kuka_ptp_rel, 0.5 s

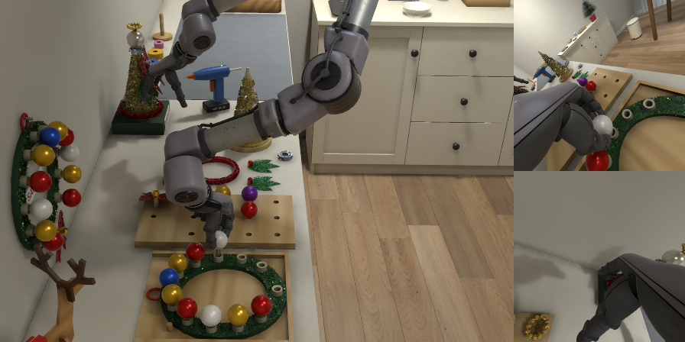R joints 54 -23 7 136 33 -134, 615 95 164, 0 0 -100, 100 0 0, 96, tips 15 -12 123, 26 105 124, 5 106 125, -16 106 122, -40 102 103. L joints -3 40 63 80 -82 -118, 266 492 77, 0 0 -100, 0 100 0, 33, tips 14 -24 124, 23 -71 126, 5 -71 125, -12 -43 56, -28 -40 51. Torso joints 788. Base. Camera -259 1549 935, 33 -80 -51, -92 -39 1

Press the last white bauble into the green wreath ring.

R: PTP_REL {A1 -0.03, A2 0.00, A3 0.06, A4 0.02, A5 0.01, A6 -0.04}
L: PTP_REL {A1 4.38, A2 -1.41, A3 -8.36, A4 -0.02, A5 -1.69, A6 -5.73}
L: GRIP(17.7)
